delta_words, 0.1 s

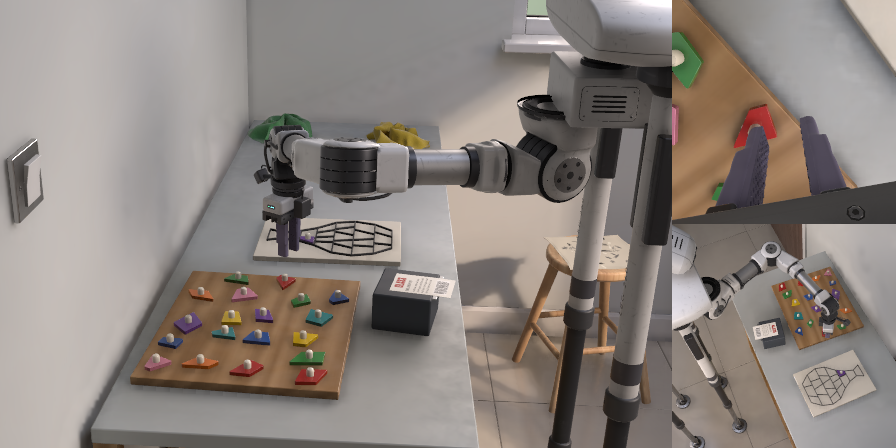R -84 771 1745, 0 100 0, 55 0 83, 26. Base. Camera 851, 1 38 92, 100 -2 0

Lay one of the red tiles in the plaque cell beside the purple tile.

R left 5 down 1 near 28 tipaway 0 B500500500
